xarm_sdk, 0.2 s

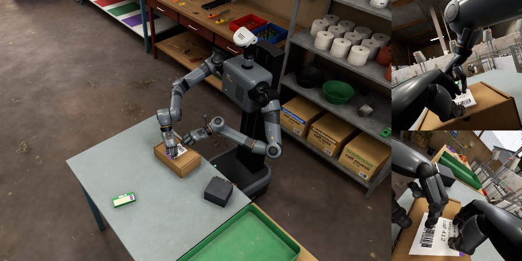R 620 81 96, 1 1 -100, 29 96 1, 29, tips 16 24 123, 26 69 124, 6 69 124, -13 41 66. L 529 72 111, 57 -29 -77, -82 -22 -52, 23, tips 17 -27 124, 25 -67 125, 6 -67 125, -13 -40 66. Base. Camera 1178 1164 1450, -39 -60 -70, -83 55 0
right.set_servo_cartesian([619.8, 81.1, 95.9, 179.4, 0.4, 162.9])
right.set_gripper_position(257)
right.move_thumb(16.4, 23.6, 123.2)
right.move_index(25.5, 69.2, 124.4)
right.move_middle(5.6, 69.0, 124.2)
right.move_ring(-13.1, 40.6, 66.2)
left.set_servo_cartesian([529.4, 71.5, 110.9, -145.9, -21.3, -89.1])
left.set_gripper_position(207)
left.move_thumb(17.1, -26.8, 124.0)
left.move_index(25.3, -66.6, 124.6)
left.move_middle(5.6, -66.9, 124.8)
left.move_ring(-13.1, -40.4, 66.4)
base.move(0.0, 0.0, 0.0)

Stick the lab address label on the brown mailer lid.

right.set_servo_cartesian([620.2, 80.8, 87.5, 179.6, 0.0, 162.9])
right.set_gripper_position(201)
right.move_thumb(17.4, 29.6, 123.2)
right.move_index(25.6, 67.2, 124.4)
right.move_middle(5.6, 67.0, 124.2)
right.move_ring(-13.2, 40.6, 65.3)
left.set_servo_cartesian([530.7, 72.0, 110.9, -145.9, -21.3, -89.0])
left.move_thumb(17.2, -26.9, 124.0)
left.move_index(25.0, -65.9, 124.7)
left.move_middle(5.6, -66.8, 124.8)
left.move_ring(-13.2, -40.4, 66.5)
